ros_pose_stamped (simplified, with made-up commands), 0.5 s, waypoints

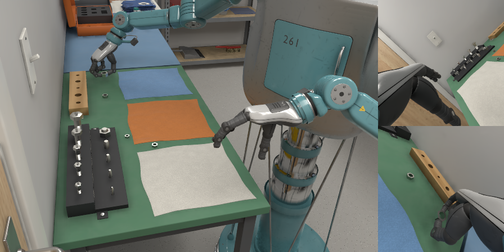R 193 -750 837, -1 0 -100, 96 -28 -1, 10, tips 18 29 107, 18 64 108, 6 45 63. L 407 10 983, 32 -27 -91, -69 59 -42, 96, tips 15 12 123, 21 -106 124, 4 -106 125. Base. Camera 971 323 1430, -66 -54 -53, -65 76 4
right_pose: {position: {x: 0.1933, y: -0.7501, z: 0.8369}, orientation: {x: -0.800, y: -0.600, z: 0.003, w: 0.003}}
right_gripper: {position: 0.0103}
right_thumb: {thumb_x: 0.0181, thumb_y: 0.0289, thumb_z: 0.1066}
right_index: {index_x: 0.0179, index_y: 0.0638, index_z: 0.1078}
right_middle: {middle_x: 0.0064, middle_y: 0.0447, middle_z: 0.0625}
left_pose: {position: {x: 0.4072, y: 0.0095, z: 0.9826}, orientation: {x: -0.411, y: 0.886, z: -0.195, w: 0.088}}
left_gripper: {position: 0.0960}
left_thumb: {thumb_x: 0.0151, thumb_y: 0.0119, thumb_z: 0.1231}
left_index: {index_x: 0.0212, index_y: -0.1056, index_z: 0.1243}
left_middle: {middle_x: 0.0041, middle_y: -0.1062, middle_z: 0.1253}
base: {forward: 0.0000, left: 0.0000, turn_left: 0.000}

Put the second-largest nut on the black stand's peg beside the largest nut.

right_pose: {position: {x: 0.2057, y: -0.7338, z: 0.8633}, orientation: {x: -0.753, y: -0.658, z: 0.000, w: 0.000}}
right_gripper: {position: 0.0000}
right_thumb: {thumb_x: 0.0183, thumb_y: 0.0325, thumb_z: 0.1052}
right_index: {index_x: 0.0187, index_y: 0.0591, index_z: 0.1060}
right_middle: {middle_x: 0.0064, middle_y: 0.0447, middle_z: 0.0624}
left_pose: {position: {x: 0.4072, y: 0.0096, z: 0.9825}, orientation: {x: -0.411, y: 0.886, z: -0.195, w: 0.088}}
